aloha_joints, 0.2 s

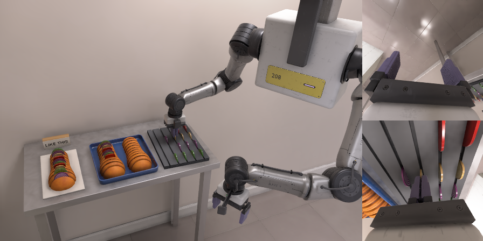R joints -40 22 31 114 35 -85 105, 146 -496 56, 0 0 -100, -85 52 0, 2. L joints 36 10 -62 87 36 -97 60, 450 -3 106, 0 0 -100, 0 -100 0, 94. Torso joints 561. Camera 1164 311 917, -68 -51 -52, -62 78 4
[0.625, 0.168, -1.074, 1.526, 0.623, -1.695, 1.046, 1.00, -0.698, 0.379, 0.540, 1.994, 0.616, -1.492, 1.834, 0.02, 0.561]

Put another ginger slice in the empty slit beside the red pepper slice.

[0.627, 0.168, -1.074, 1.526, 0.624, -1.696, 1.046, 1.00, -0.683, 0.450, 0.525, 2.015, 0.658, -1.527, 1.786, 0.05, 0.560]
